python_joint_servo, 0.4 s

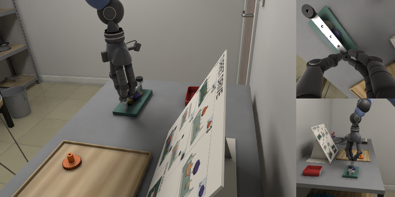R joints 138 14 -139 112 -43 31 -117, 709 -57 905, 1 0 -100, 47 -88 1, 15, tips 0 -20 176, 15 17 178, -15 19 178. Torso joints 504. Base. Camera 795 -805 1282, -1 88 -48, 100 -4 -8
arm.servo_j([2.404, 0.245, -2.420, 1.950, -0.754, 0.540, -2.050])
arm.gripper.move(0.015)
arm.move_thumb(0.000, -0.020, 0.176)
arm.move_index(0.015, 0.017, 0.178)
arm.move_middle(-0.015, 0.019, 0.178)
torso.move(0.504)
base.move(0.000, 0.000, 0.000)

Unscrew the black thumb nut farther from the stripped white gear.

arm.servo_j([2.350, 0.295, -2.333, 1.942, -0.867, 0.517, -1.539])
arm.gripper.move(0.024)
arm.move_thumb(0.000, -0.025, 0.176)
arm.move_index(0.015, 0.021, 0.178)
arm.move_middle(-0.015, 0.023, 0.178)
